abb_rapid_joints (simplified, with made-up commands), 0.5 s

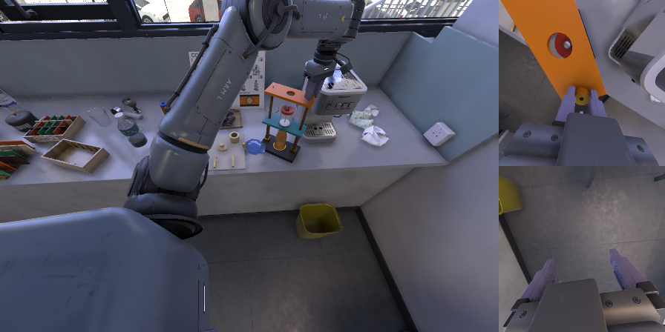R joints 17 0 3 83 -5 -100 3, 530 -255 947, 0 0 -100, 0 -100 0, 94. L joints -40 147 -10 59 -48 66 -148, 512 631 1341, 0 0 -100, 96 29 0, 24. Torso joints 594. Base. Head 81 55. Camera 172 71 1716, 9 57 -82, 99 -16 0
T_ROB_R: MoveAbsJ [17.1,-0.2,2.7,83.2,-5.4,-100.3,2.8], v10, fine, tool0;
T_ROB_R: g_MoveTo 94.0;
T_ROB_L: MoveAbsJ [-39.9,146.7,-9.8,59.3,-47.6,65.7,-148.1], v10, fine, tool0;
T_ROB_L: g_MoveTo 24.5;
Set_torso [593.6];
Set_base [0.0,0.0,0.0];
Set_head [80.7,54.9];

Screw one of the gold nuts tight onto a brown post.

T_ROB_L: MoveAbsJ [-40.0,146.7,-9.9,59.4,-47.3,65.6,-155.9], v10, fine, tool0;
T_ROB_L: g_MoveTo 39.5;
Set_base [-0.1,0.0,0.0];
Set_head [80.6,54.9];
